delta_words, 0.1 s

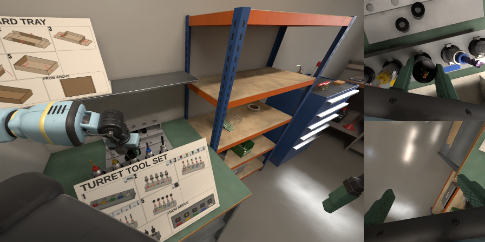R 360 300 85, -1 100 0, -87 -1 50, 110. L -220 443 377, 0 97 26, 100 0 0, 36. Base. Camera 603, 0 58 81, 100 0 0

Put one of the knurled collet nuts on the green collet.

R right 0 L down 9 tipaway 0 close 36 B500500500
